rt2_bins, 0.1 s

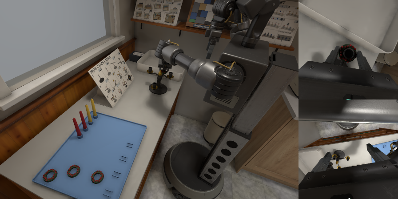R 210 14 462, 0 0 -100, -26 97 0, 110. L 560 -225 120, 23 -44 -87, -88 -47 0, 54. Base. Camera 73 863 766, 37 -67 -64, -84 -54 8

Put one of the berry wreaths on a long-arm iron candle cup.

0 128 128 128 128 128 128 0 128 128 128 128 128 128 92 128 128 128
